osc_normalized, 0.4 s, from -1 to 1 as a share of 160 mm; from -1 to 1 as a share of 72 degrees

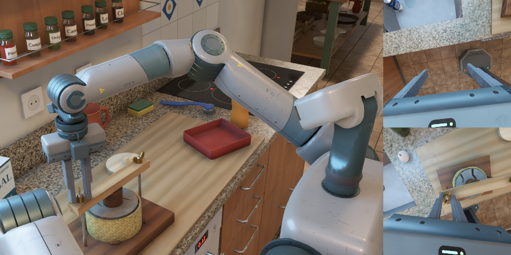R 602 114 1117, 0 0 -100, -48 -88 0, 25. L 329 475 1152, 0 0 -100, 0 -100 0, 128. Base. Camera -48 758 1779, 43 -77 -48, -87 -50 2

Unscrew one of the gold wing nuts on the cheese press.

[-0.057, -0.010, 0.004, 0.000, 0.000, 0.000, 0.25, 0.001, 0.002, -0.001, 0.000, 0.000, 0.000, -1.00, 0.000, 0.000, 0.000]
